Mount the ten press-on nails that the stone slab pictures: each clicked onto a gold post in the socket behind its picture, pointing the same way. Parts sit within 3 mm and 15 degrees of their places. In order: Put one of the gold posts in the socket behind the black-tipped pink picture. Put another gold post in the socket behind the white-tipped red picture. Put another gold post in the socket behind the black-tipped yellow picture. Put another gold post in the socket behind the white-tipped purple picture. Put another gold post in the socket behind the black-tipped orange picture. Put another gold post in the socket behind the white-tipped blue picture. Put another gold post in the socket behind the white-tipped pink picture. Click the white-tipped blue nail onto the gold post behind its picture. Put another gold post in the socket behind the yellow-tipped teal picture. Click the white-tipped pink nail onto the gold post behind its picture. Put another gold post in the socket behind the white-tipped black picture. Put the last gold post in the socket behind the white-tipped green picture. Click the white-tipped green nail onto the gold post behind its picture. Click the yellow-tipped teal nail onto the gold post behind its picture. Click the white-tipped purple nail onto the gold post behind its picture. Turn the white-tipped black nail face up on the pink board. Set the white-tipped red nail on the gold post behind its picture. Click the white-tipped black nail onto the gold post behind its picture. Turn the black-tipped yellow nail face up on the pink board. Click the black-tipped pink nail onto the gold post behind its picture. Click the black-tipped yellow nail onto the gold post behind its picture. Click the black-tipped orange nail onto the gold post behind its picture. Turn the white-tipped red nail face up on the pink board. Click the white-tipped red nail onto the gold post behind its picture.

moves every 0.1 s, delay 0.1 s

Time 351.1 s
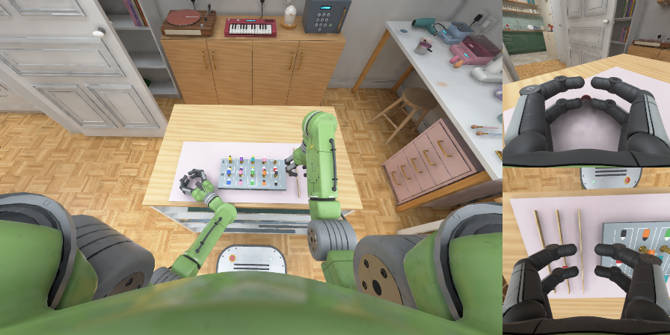C561 R548661331500600492400500503023t519480631i518519630m482520631r482481630e548620262 L428679335427508568568500573008t518513630i518490630m482486631r482514631e443637232

L502500497498500498500
L502501497498500497500
L502500498498500497500
L502501497498500498500
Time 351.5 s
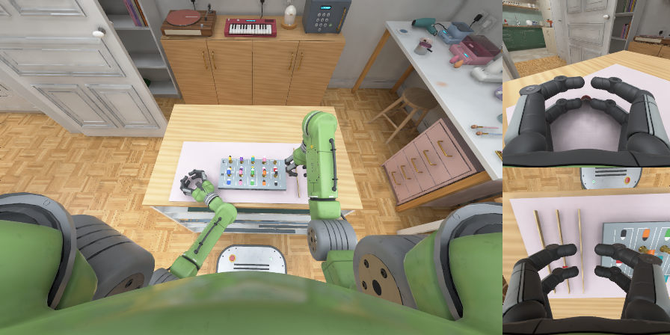C561 R548661331500600492400500503023t519480631i518519630m482520631r482481630e548620262 L429679335427512568568500573008t518513630i518490630m482486631r482514631e443637231

L502501497498500498500
L502501497498500498500
L503500497
L503500497499500499500
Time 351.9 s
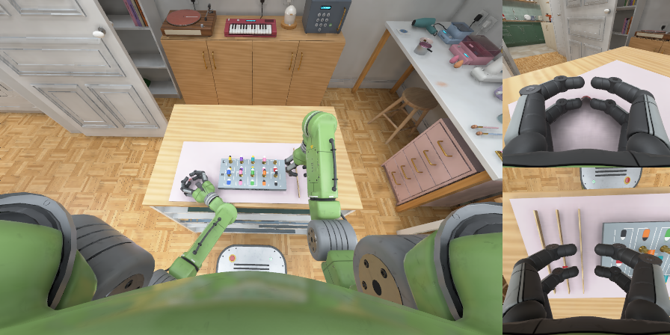C561 R548661331500600492400500503023t519480631i518519630m482520631r482481630e548620262 L430680334428516567568500573008t518513630i518490630m482486631r482514631e442636231

L501500498499500499500
L500500499
hold
hold
